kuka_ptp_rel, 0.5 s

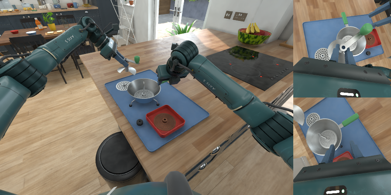R joints 69 8 -58 82 -138 85 33, 598 28 162, 52 23 -83, 42 -91 1, 48. L joints 84 33 -65 45 -74 82 -61, 656 230 204, 20 -62 -76, -95 -32 0, 18. Torso joints 470. Base. Head 11 41. Camera 112 16 486, 74 15 -66, 20 -98 0

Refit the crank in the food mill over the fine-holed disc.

R: PTP_REL {A1 -5.15, A2 16.52, A3 4.00, A4 16.94, A5 -2.48, A6 2.27, A7 7.50}
R: GRIP(55.1)
L: PTP_REL {A1 1.13, A2 -9.17, A3 -0.21, A4 -8.92, A5 2.18, A6 8.88, A7 -14.46}
L: GRIP(7.6)
